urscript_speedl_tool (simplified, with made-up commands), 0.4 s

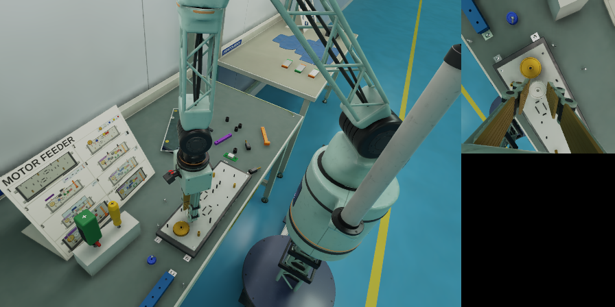R -32 818 576, 0 100 0, -42 0 91, 39. Base. Camera 1705, 9 68 73, 99 -13 0

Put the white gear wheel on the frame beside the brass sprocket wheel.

speedl(in_tool([0.005, -0.013, 0.013, 0.00, -0.01, -0.21]), a=5)
rq_move(205)
set_base([0.000, 0.000, 0.000])
